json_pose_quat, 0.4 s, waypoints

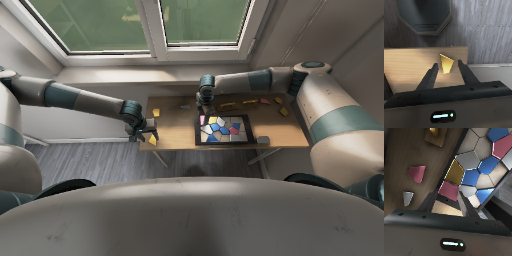R 525 -76 47, 0 0 -100, -94 -33 0, 64. L 407 224 39, 0 0 -100, -12 99 0, 64. Base. Camera 120 -1 699, 47 -1 -88, -2 -100 0
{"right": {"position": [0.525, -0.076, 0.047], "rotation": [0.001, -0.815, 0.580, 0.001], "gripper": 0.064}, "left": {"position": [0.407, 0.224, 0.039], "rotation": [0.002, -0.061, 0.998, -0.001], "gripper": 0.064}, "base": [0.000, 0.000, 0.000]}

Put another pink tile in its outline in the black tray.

{"right": {"position": [0.524, -0.077, 0.036], "rotation": [0.000, -0.815, 0.579, 0.001], "gripper": 0.054}, "left": {"position": [0.407, 0.224, 0.019], "rotation": [0.000, -0.063, 0.998, -0.001]}}
